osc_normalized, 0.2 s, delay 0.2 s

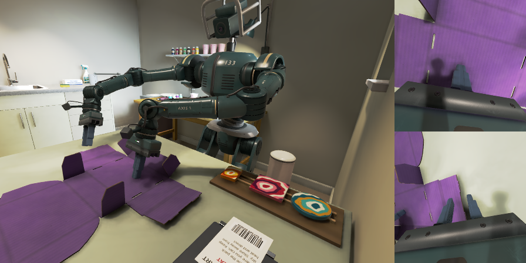R 620 -259 43, 36 31 -88, 5 -95 -31, 32. L 591 41 17, 32 1 -95, 5 -100 0, 0. Base. Camera 864 506 342, -73 -60 -32, -65 76 4

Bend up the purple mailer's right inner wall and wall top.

[0.000, 0.032, -0.053, 0.004, 0.000, -0.001, 0.19, 0.000, 0.000, 0.000, 0.000, 0.000, 0.000, 0.99, 0.000, 0.000, 0.000]
